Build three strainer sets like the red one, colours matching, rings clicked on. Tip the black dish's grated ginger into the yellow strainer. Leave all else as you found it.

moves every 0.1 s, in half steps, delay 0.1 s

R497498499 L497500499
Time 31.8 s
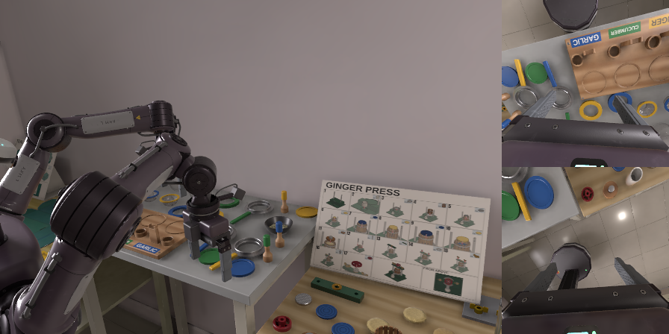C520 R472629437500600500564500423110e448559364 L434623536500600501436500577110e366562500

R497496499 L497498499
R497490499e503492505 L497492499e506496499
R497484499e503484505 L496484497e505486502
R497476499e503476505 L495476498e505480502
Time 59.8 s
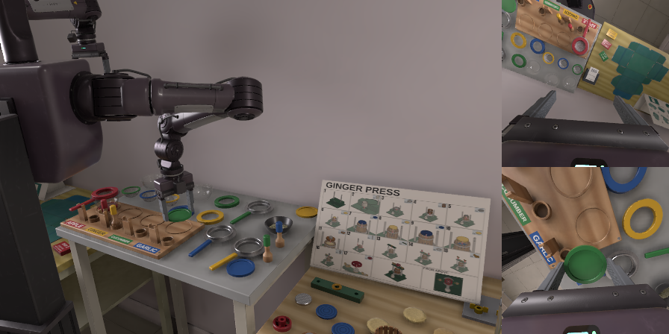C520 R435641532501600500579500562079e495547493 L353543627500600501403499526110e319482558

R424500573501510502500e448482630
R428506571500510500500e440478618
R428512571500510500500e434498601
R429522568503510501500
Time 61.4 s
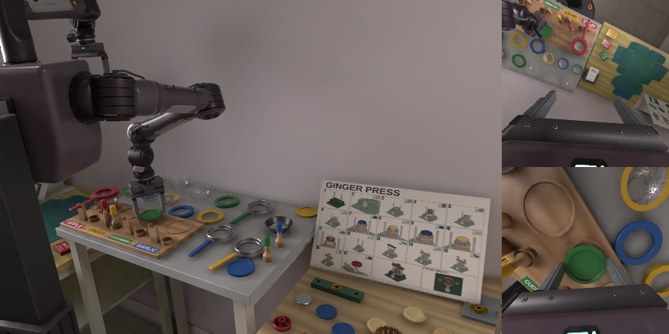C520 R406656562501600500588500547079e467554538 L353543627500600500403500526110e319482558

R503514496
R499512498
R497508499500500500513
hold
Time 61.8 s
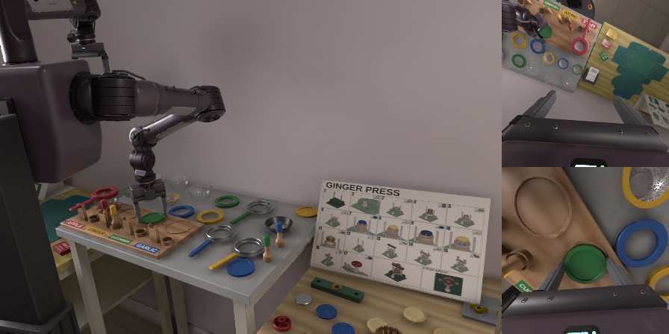C520 R406659562500600500589500546079e467556538 L353543627500600500403500526110e319482558

R499500498
hold
R501500497
hold
hold
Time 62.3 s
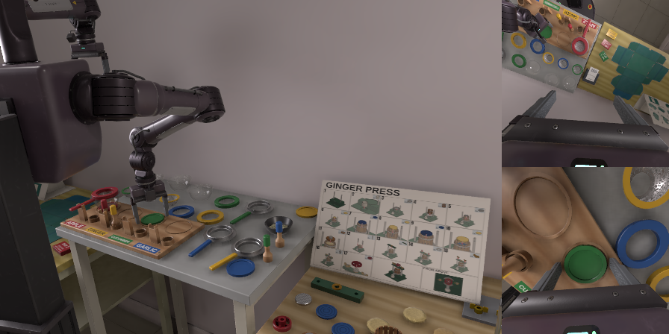C520 R406659562500600500589500546092e467557538 L353543627500600500403500526110e319482558

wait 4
R501500497
hold
hold
R503482496
R505460493e509474500
R515442481
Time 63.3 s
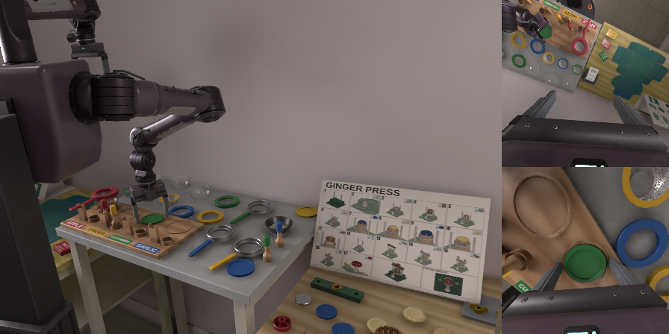C520 R407658562500600499589500546092e467556537 L353543627500600500403500526110e319482558

R533434464
R550442447
R564458435
R572472429
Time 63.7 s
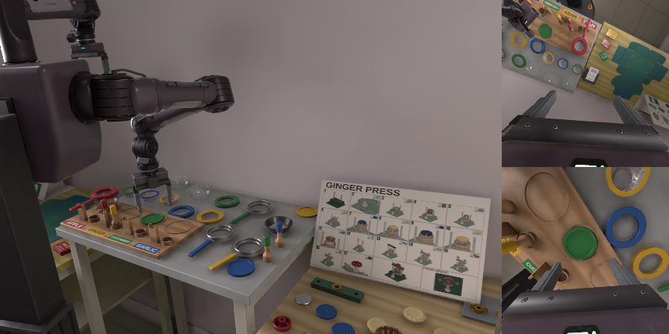C520 R413645555500600500589500546092e476548530 L353543627500600500403500526110e319482558

R573482426e562478408
R573492426e551484399
R571496427e547490386
R570500425e537492375
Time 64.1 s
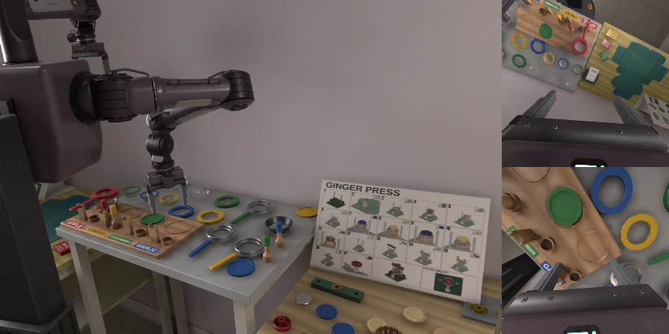C520 R430641540500600500589500546092e490544509 L353543627500600500403500526110e319482558

R571504427
R571506427
R572508425
R573512426
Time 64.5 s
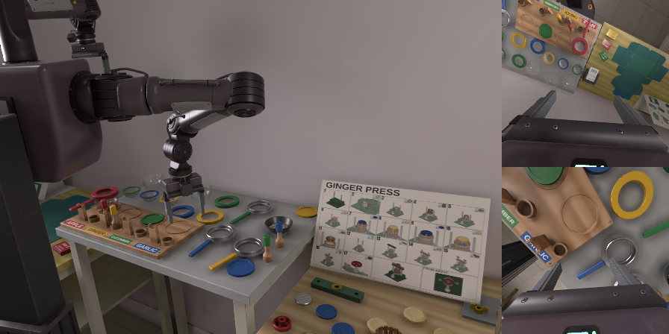C520 R446641524500600500589500546092e496542478 L353543627500600500403500526110e319482558

R571514427
R571516427e454490382
R571518427e449490396
R570522430e450490415
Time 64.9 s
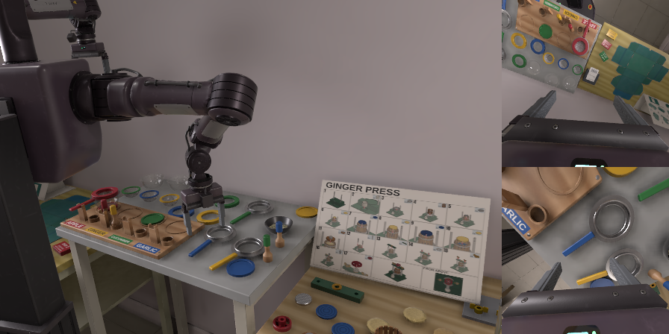C520 R463645507500600500589500546092e489539448 L353543626500600500403500526110e319482558

R569524431
R565528433
R559530438
R544528454
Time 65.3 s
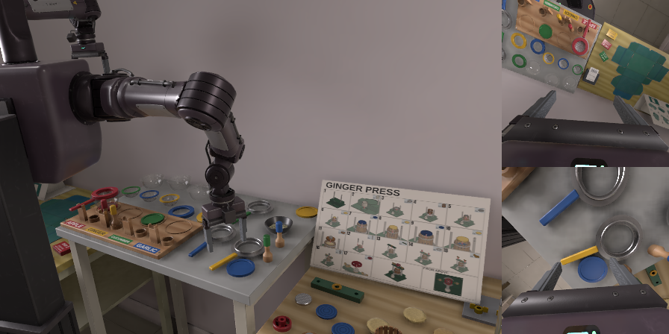C520 R478651492500600500589500546092e478536432 L353543626500600500403500526110e319482558

R527524473
R510514488
R501502497
hold
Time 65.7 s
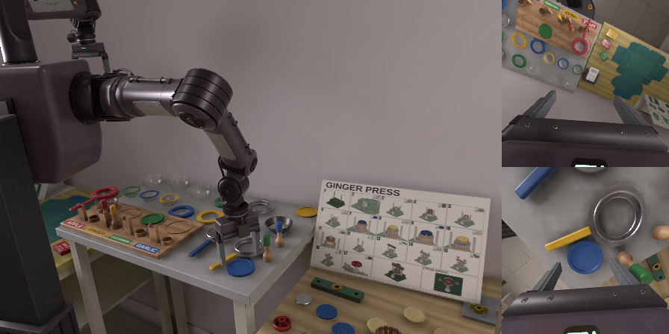C520 R486656486500600500589500546092e477535431 L354543627500600500403500526110e319482558

R496498497
R496500497
R497508499
R497518499
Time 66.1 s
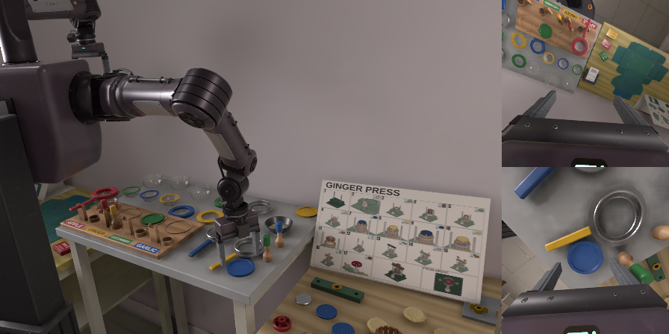C520 R485656485500600500589500546092e477535431 L353543627500600500403500526110e319482558

R498524501
R498524501
R497518499
R496512497502500499474e514494520
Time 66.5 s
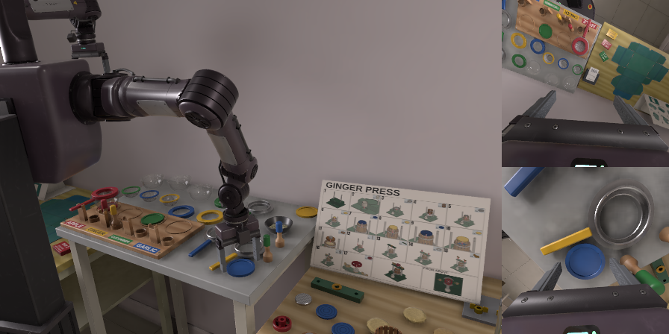C520 R485661486500600499589500546092e480536435 L353543627500600500403500526110e319482558

R496506497e514492520
R496502497e509494513
R497500499
hold
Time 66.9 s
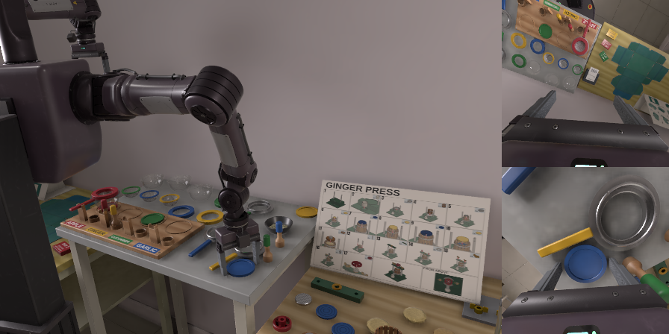C520 R485663485501600500589499546083e482535438 L353543627500600500403500526110e319482558

hold
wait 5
R496498500
hold
hold
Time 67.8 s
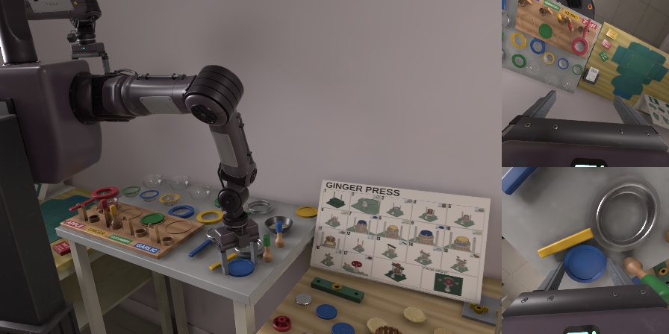C520 R485663486501600500589499546079e483535438 L353543627500600500403500526110e320482558

hold
R497480499500502500500
R495458503500504500500
R478442519500508500500
R458436541500510500500
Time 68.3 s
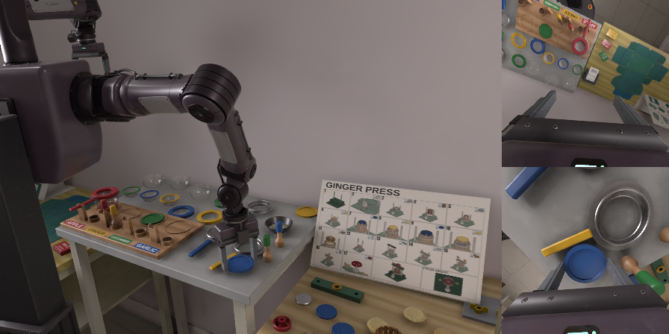C520 R485659486501600500589499545079e480533435 L354543627500600500403499526110e319482558

R443446561500510500500e516514519
R435464572500510500500e534526543
R430478579500512500500e549530572
R427486578500512500500
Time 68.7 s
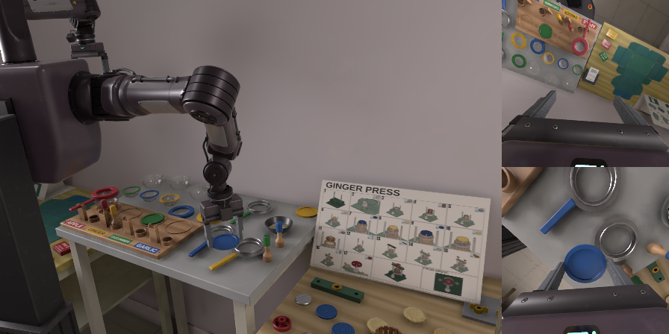C520 R473648499501600500593499538079e483535438 L353543626500600501403500526110e319482558

R427490578500510500500
R427494578501512502500
R424500577501512502500
R424504577500512500500
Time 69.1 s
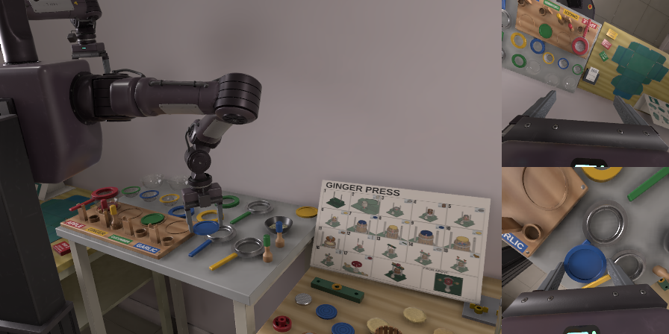C520 R458646517500600500596499530079e494541462 L354543627500600501403499526110e319482558

R425510579500512500500e502520655
R427514578500512500500
R430518575500510500500
R435522567501510502500
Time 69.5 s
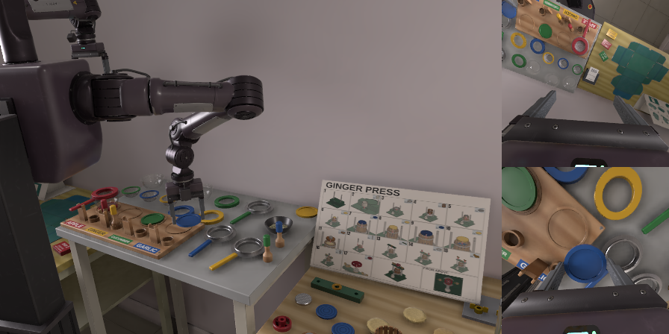C520 R442648534501600500598499521079e494546494 L353543627500600501403499526110e319482558

R452524548501510502500
R470524526500508500500
R486514511502504499500
hold
